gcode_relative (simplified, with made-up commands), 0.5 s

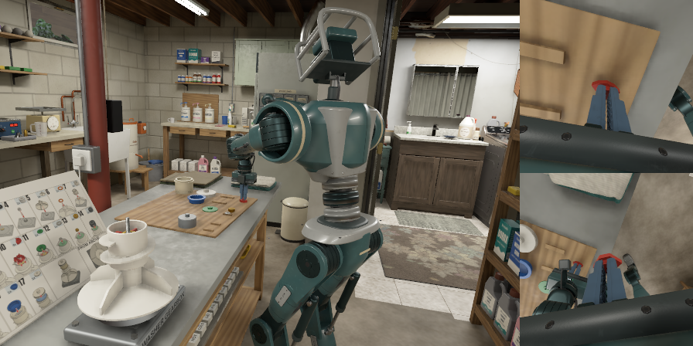R 580 -241 282, 1 0 -100, -41 -91 -1, 5. L 537 -68 36, 0 0 -100, -86 -50 0, 5. Base. Camera -626 915 507, 71 -66 -22, -67 -74 5

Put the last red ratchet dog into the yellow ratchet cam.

T1 G91 G1 X0.0 Y0.0 Z0.0 A0.0 B0.0 C0.0 S0.0
T2 G91 G1 X0.5 Y5.1 Z38.0 A0.0 B0.0 C1.0 S0.0
